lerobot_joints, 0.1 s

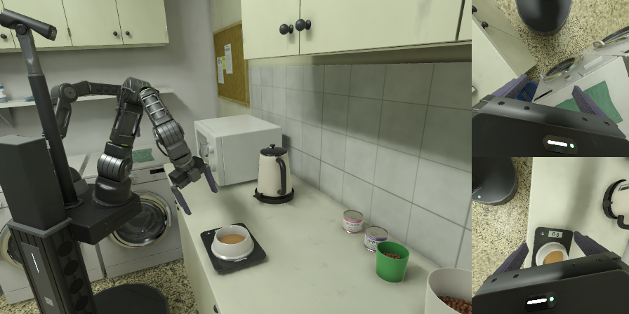R joints -15 17 -134 109 43 71 -20, 31 -611 156, 29 -12 -95, 88 -37 31, 110. L joints -30 27 -28 78 -8 80 5, 549 197 215, 0 0 -100, 0 100 0, 110. Torso joints 583. Camera -685 -1096 592, 85 41 -32, 41 -91 -6
{"right_j1.pos": -14.5, "right_j2.pos": 16.9, "right_j3.pos": -134.2, "right_j4.pos": 109.4, "right_j5.pos": 42.5, "right_j6.pos": 71.1, "right_j7.pos": -19.7, "right_grip.pos": 100, "left_j1.pos": -29.6, "left_j2.pos": 26.6, "left_j3.pos": -28.2, "left_j4.pos": 77.6, "left_j5.pos": -7.9, "left_j6.pos": 80.2, "left_j7.pos": 5.4, "left_grip.pos": 100, "t1.pos": 583.0}

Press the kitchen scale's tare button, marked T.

{"done": true}
